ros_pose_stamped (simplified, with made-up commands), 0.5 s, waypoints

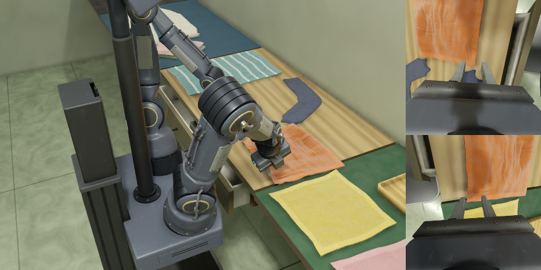R 357 -131 207, 35 25 -90, 93 1 37, 36. L 354 98 207, 36 -25 -90, -93 -1 -37, 36. Base. Camera -197 -929 1032, 30 75 -59, 92 -39 -4
right_pose: {position: {x: 0.3566, y: -0.1309, z: 0.2070}, orientation: {x: 0.669, y: 0.709, z: 0.219, w: 0.044}}
right_gripper: {position: 0.0364}
left_pose: {position: {x: 0.3535, y: 0.0979, z: 0.2072}, orientation: {x: -0.675, y: 0.703, z: -0.219, w: 0.046}}
left_gripper: {position: 0.0361}
base: {forward: 0.0000, left: 0.0000, turn_left: 0.000}

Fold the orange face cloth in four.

right_pose: {position: {x: 0.4540, y: -0.1234, z: 0.2192}, orientation: {x: 0.690, y: 0.712, z: 0.129, w: 0.016}}
right_gripper: {position: 0.0414}
left_pose: {position: {x: 0.4530, y: 0.0812, z: 0.2195}, orientation: {x: -0.692, y: 0.710, z: -0.129, w: 0.019}}
left_gripper: {position: 0.0411}
base: {forward: 0.0001, left: -0.0001, turn_left: 0.000}
